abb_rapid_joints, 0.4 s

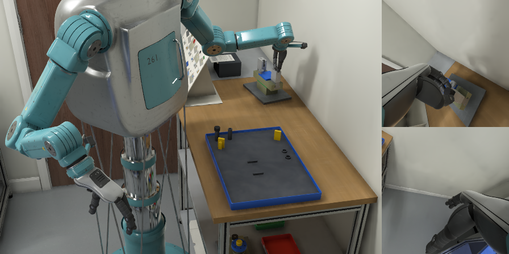R joints -22 29 46 124 53 -83 -15, 287 -482 1093, 0 0 -100, 100 0 0, 96, tips 15 -12 123, 21 106 124, 4 106 125. L joints 3 37 32 77 -9 -97 82, 238 695 1008, -3 0 -100, 53 -85 -2, 15, tips 15 -32 124, 24 -62 125, 6 -62 125. Torso joints 514. Base. Camera 910 -1150 1888, -44 73 -52, 86 51 -1
T_ROB_R: MoveAbsJ [-22.3,28.9,45.9,123.6,52.8,-83.0,-15.0], vmax, fine, tool0;
T_ROB_R: g_MoveTo 96.0;
T_ROB_R: Set_thumb [15.0,-12.0,123.1];
T_ROB_R: Set_index [21.2,105.6,124.3];
T_ROB_R: Set_middle [4.0,106.3,125.3];
T_ROB_L: MoveAbsJ [3.4,36.8,31.5,76.8,-8.6,-97.1,82.2], vmax, fine, tool0;
T_ROB_L: g_MoveTo 15.4;
T_ROB_L: Set_thumb [15.0,-31.6,123.9];
T_ROB_L: Set_index [24.1,-61.9,124.9];
T_ROB_L: Set_middle [6.2,-62.2,125.3];
Set_torso [513.6];
Set_base [0.0,0.0,0.0];

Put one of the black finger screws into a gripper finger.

T_ROB_R: MoveAbsJ [-22.3,28.9,45.9,123.5,52.9,-82.9,-15.0], vmax, fine, tool0;
T_ROB_L: MoveAbsJ [-17.7,37.7,39.4,90.9,11.3,-75.2,55.0], vmax, fine, tool0;
T_ROB_L: g_MoveTo 0.0;
T_ROB_L: Set_thumb [17.1,-55.6,114.9];
T_ROB_L: Set_index [21.9,-49.3,120.9];
T_ROB_L: Set_middle [5.7,-49.7,119.3];
Set_base [0.1,0.0,0.0];
